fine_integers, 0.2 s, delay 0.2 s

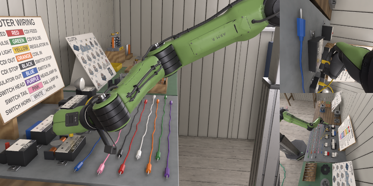R 231 -714 47, -79 -35 -50, 39 -92 4, 1, tips 16 35 106, 19 56 109, 6 45 62, -10 43 55. Base. Camera 861 -370 358, -94 -21 -28, -22 98 0
23123,-71394,4735,24883,4692,-14300,95,1635,3471,10605,1917,5585,10919,646,4547,6243,-1017,4326,5543,0,0,0

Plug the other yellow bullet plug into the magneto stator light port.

23146,-71424,4737,24875,4687,-14308,155,1573,3346,10616,1854,5670,10915,648,4549,6234,-1018,4329,5535,1,0,-2
